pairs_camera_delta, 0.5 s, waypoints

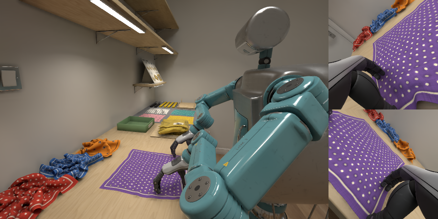R 95 242 864, -3 97 22, -100 -5 8, 67, tips 15 4 124, 21 86 125, 4 86 125. L 26 298 616, -3 97 22, 100 2 4, 84, tips 15 5 124, 21 -94 125, 4 -94 125. Base. Camera 1220, 1 -98 -22

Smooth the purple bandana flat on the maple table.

R: position x=+0 y=+1 z=+0 rotation rx=+0.0 ry=+0.0 rz=+0.1 grip=-1 thumb thumb_x=+0 thumb_y=+2 thumb_z=+1 index index_x=+0 index_y=+0 index_z=+0 middle middle_x=+0 middle_y=+0 middle_z=+0 | L: position x=+0 y=+1 z=+0 rotation rx=+0.0 ry=+0.0 rz=+0.2 grip=-23 thumb thumb_x=+0 thumb_y=-16 thumb_z=+2 index index_x=+0 index_y=+9 index_z=+1 middle middle_x=+0 middle_y=+5 middle_z=+0 | base forward=+0 left=+0 turn_left=+0.0
